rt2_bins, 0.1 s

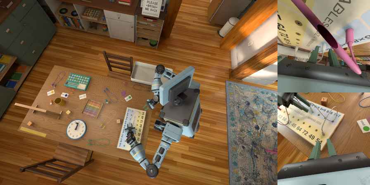R 371 109 126, 36 56 -74, 85 -52 2, 22. L 443 344 80, 42 -58 -70, 82 58 0, 32. Base. Camera 346 414 1417, 13 -32 -94, -89 -45 4

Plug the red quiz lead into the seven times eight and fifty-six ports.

0 133 122 138 119 132 141 204 126 130 130 128 128 128 182 128 128 128
